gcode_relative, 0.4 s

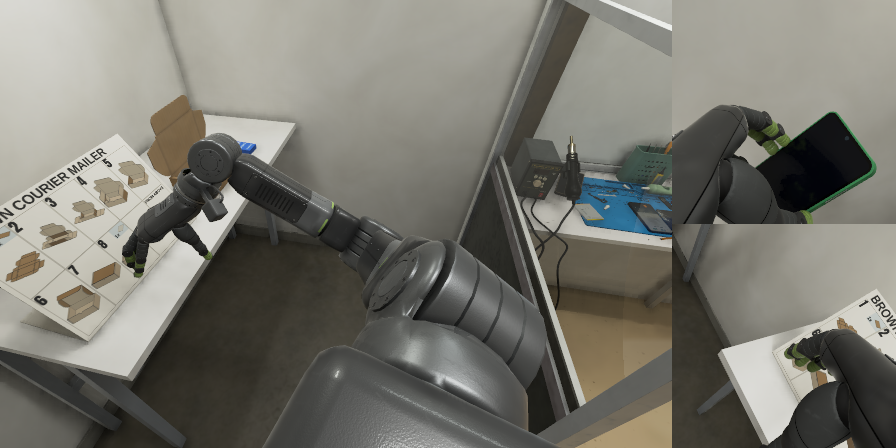R 469 -279 212, 7 8 -99, 64 76 10, 96, tips 15 -12 123, 21 106 124, 4 106 125, -13 107 122, -28 104 102. L 563 279 338, 36 6 -93, -92 -16 -37, 65, tips 14 -7 124, 23 -87 125, 6 -87 126, -11 -43 56, -22 -42 51. Base. Head -63 43. Camera 29 -74 664, 33 -65 -68, -89 -45 0

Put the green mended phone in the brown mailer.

T1 G91 G1 X0.0 Y0.3 Z0.1
T2 G91 G1 X0.0 Y0.4 Z-0.1 A0.0 B0.0 C0.0 S50.3
M100 (base) 21.8 -68.5 1.2
